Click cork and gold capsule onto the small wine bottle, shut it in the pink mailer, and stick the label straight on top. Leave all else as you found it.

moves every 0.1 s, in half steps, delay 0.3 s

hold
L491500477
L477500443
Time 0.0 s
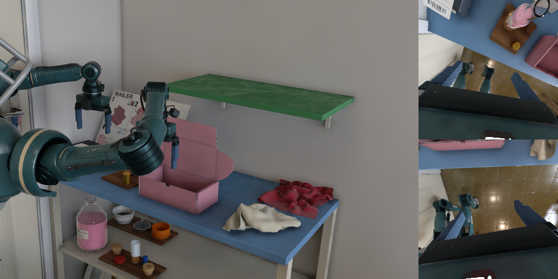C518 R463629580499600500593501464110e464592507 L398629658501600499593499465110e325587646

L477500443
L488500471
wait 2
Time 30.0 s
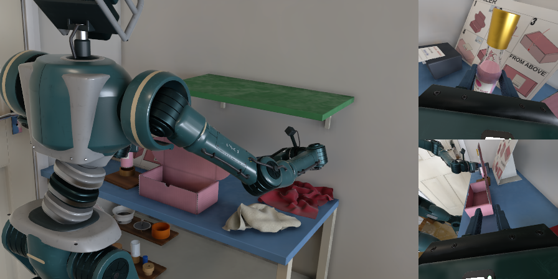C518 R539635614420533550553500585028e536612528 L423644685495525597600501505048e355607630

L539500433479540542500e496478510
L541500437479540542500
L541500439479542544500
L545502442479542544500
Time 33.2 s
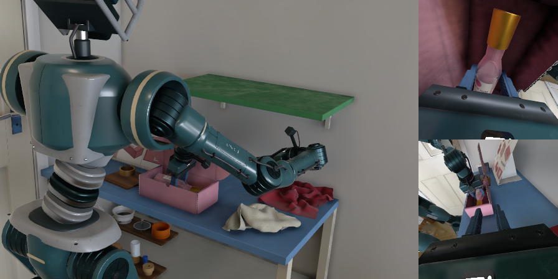C518 R540636614420533550553500585028e536612528 L478674636487596524448514416047e413599630

hold
L500502500
L500498500
L499474498
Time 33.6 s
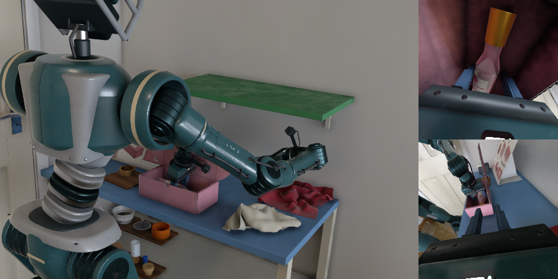C518 R540635613420533550553500585028e536612528 L478676636487596524448514416061e414600629

L498444496
L496420495
L490412498497500499500
L467438514486502482500
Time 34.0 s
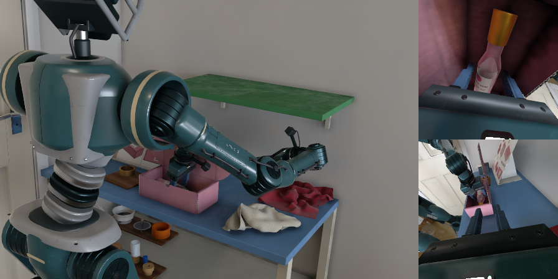C518 R540636613420532550553500585028e536612528 L478670635487596524448514416061e413597631

L442470531473502466466
L425486543467502458500
L424486541466504456500
L424484541467504458500e344496501
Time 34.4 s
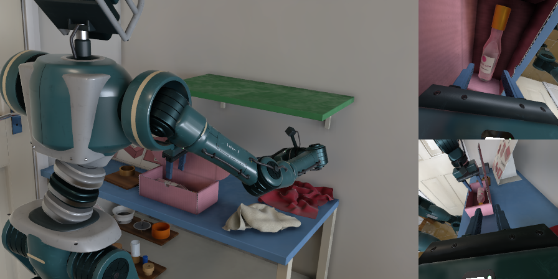C518 R539636613420532550553500585028e536612528 L469656639504599512449512415056e397592639

L426484540467504458500
L427482544467504458500
L429480547466504456500
L438480553466502456500
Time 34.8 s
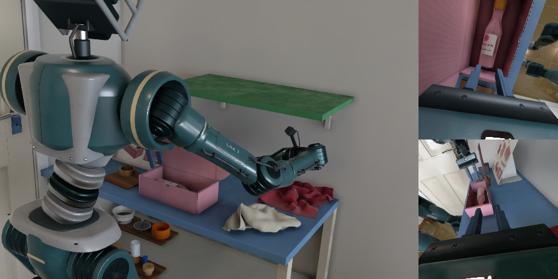C518 R540635613420532550553500585028e536612528 L454653647532594491450508414027e363592639

L447478559466502456500
L461476567465504454500
R497502503 L477474568467504453500
R487512514 L495476561472504460500
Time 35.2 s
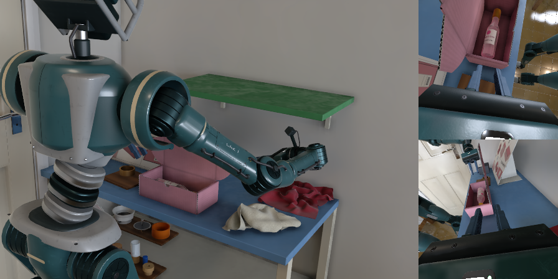C518 R539635613420532550553500585028e536612528 L439648661563570466450503413027e347594633

R474520526 L509480553479504470500
R468526531 L517482549483502475500
R472522527 L515486541485502480500
R482514519 L511492526491500489500
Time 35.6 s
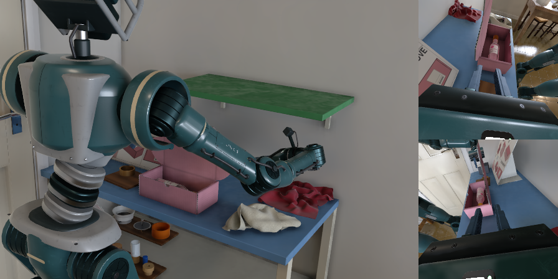C518 R536638617420532550552500585028e535613530 L438643673578542453448501415027e358601635

R491506510 L507496512496500495500
R495502504 L502498504499500498500
hold
hold
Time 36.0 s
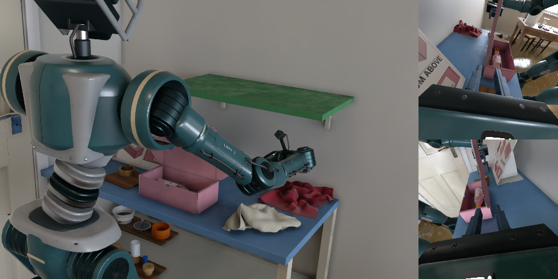C518 R532641621420532550552500585028e533614533 L440641678581532450447500415027e372601637

hold
R464516513 L537512480
R431530527 L571522461
R436528527 L565522464e503516492
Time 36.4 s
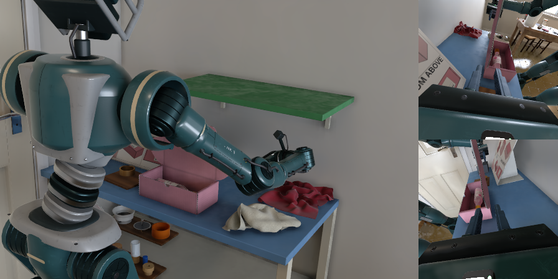C518 R532641621420532550553500585028e533615533 L440641678581532450447500415027e373601638

R464514517500500500495 L535512481500498500495e501506497
R484506509 L514506492e499504498
R494502502500498500495 L506502498500500500495
R500500500
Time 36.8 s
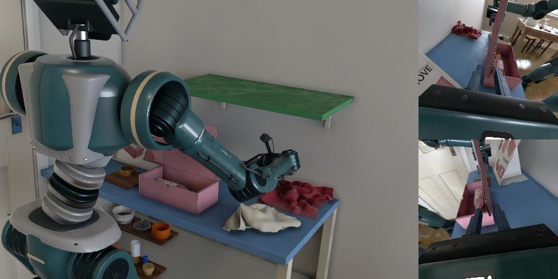C518 R520646626420533550552500585024e528620533 L452645672581532450448500415023e373604636

R502498499500500500495 L500500500500500500495
R502500499
R502500499500500500496 L498500501500500500496
R500500500
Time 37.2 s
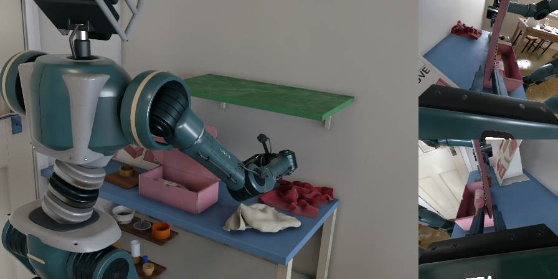C518 R520646626419533549552500586014e528620534 L453645671581532450448500415013e374604636

R500500500500500500497 L500498500500500500497
hold
R500500500500500500497
hold
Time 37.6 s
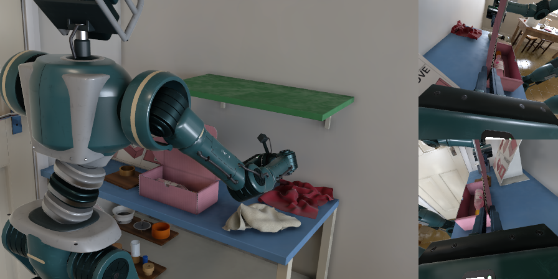C518 R520646626419533549552500586004e528620534 L452645671581533450448500415003e374604636

R500502500499502498500 L500500500501498502497
R498502496495514493500 L498502496503486507500
R494504492490526487500e507520430 L494504492508474514500
R492504486487536484505 L492504486510466519505
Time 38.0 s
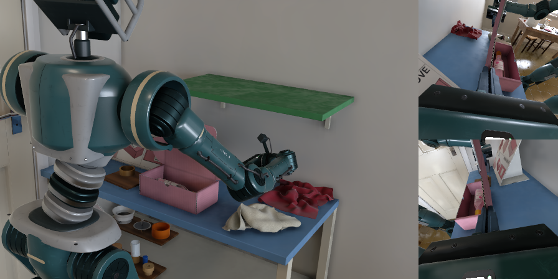C518 R520646626420533550554500584002e528620533 L452645671581533452449499414002e373604636

R489504485481544482500 L490506482508456525500
R487504484480548483500 L491506480506450526500
R486504487483546485500 L493506479504454524500e431452492
R486504488483542490500 L495506483503460523500e457440505
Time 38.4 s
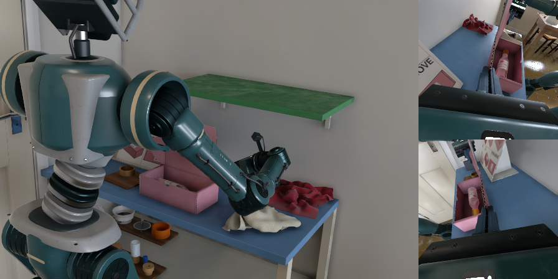C518 R518647624439546564572501569003e529624517 L451645669585546475472500404003e352603632

R487502490483538490500 L496506484500462520500e477440512
R487502495484534494500 L498506486499466518500e489454511
R488502497485530495500 L498504486496470517500
R488502497485530495500 L500504485496470517500e502492504
